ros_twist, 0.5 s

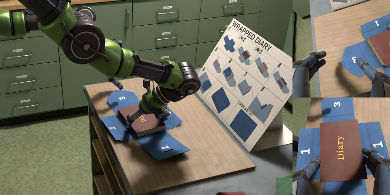R 517 -52 35, -9 48 -87, 98 20 0, 98, tips 0 -57 146, 12 58 147, -12 58 147. L 481 163 87, 55 2 -83, -23 -96 -17, 75, tips 0 46 146, 12 -45 147, -12 -47 147. Base. Camera 214 -1104 799, 24 82 -52, 96 -26 3

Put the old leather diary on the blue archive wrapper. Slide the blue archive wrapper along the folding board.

right_twist: {linear: {x: 0.000, y: 0.000, z: 0.000}, angular: {x: 0.00, y: 0.00, z: 0.00}}
right_gripper: {position: 0.083}
right_thumb: {thumb_x: 0.000, thumb_y: 0.000, thumb_z: 0.000}
right_index: {index_x: 0.000, index_y: 0.000, index_z: 0.000}
right_middle: {middle_x: 0.000, middle_y: 0.000, middle_z: 0.000}
left_twist: {linear: {x: 0.000, y: -0.001, z: -0.001}, angular: {x: 0.00, y: 0.00, z: 0.00}}
left_gripper: {position: 0.050}
left_thumb: {thumb_x: 0.000, thumb_y: -0.011, thumb_z: 0.000}
left_index: {index_x: 0.000, index_y: 0.010, index_z: 0.000}
left_middle: {middle_x: 0.000, middle_y: 0.009, middle_z: 0.000}
cmd_vel: {linear: {x: 0.000, y: 0.000}, angular: {z: 0.000}}
